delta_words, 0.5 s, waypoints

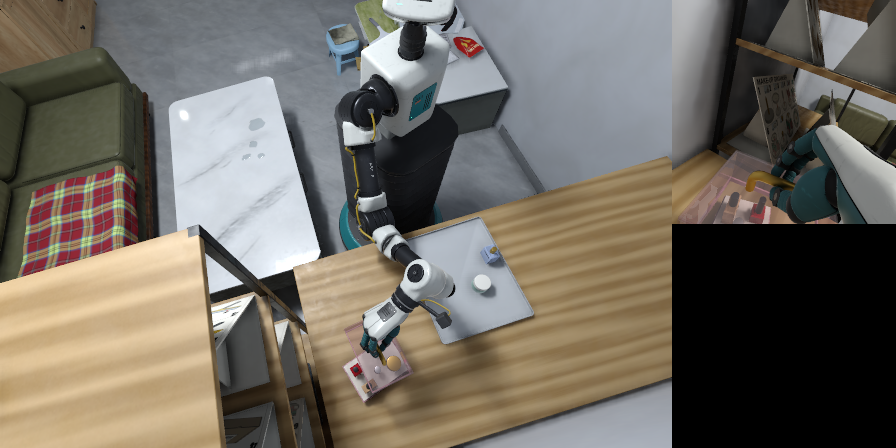R 13 913 87, -14 87 -47, -87 -34 -37, 7, tips 15 36 124, 24 58 125, 6 57 125, -10 43 56, -22 42 51. Base. Camera 1141, -9 90 43, 99 10 0

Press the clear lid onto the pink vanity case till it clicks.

R near 2 tipaway 0 close 7t501510497i499495498m500497499r500500500l500500500 B500500500
